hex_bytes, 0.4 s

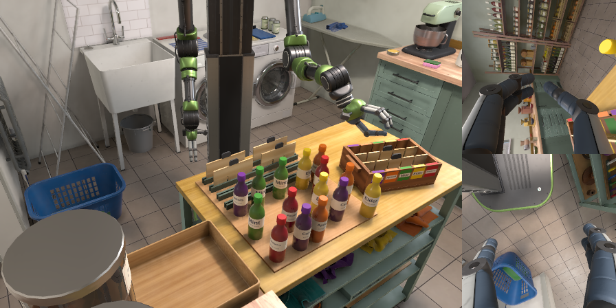R -189 1035 1548, 1 100 -9, 15 -9 -98, 126, tips 0 -75 146, 12 74 147, -12 74 147. L 506 561 990, 71 19 -67, -16 98 12, 14, tips 0 16 145, 12 -15 146, -12 -15 146. Base. Camera 1731, 1 56 83, 100 -1 0

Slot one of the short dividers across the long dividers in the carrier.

7FC7FF801800800800000800800800800800800800800800BBC8AB5D97FBD08D5BE41800800800800800800800800800800800800
